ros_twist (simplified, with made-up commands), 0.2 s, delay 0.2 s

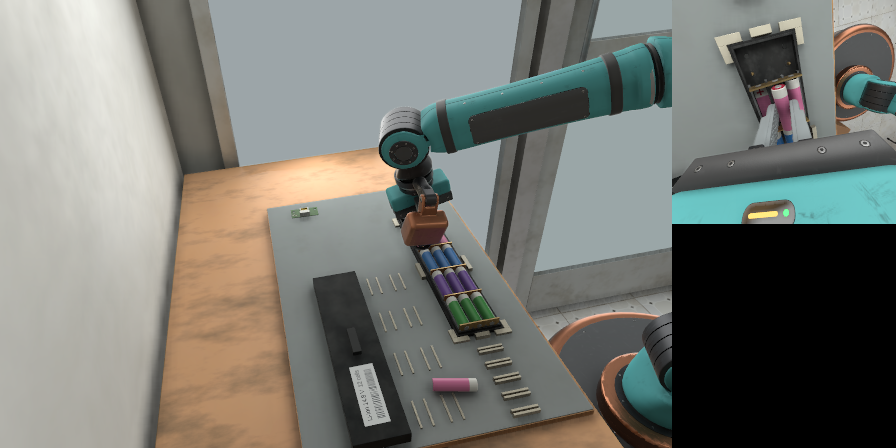R 451 -376 46, -26 4 -96, -90 34 26, 18. Camera 993 235 648, -39 -71 -58, -86 51 -6

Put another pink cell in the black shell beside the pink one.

twist: {linear: {x: 0.000, y: 0.000, z: 0.000}, angular: {x: 0.00, y: 0.00, z: 0.00}}
gripper: {position: 0.015}
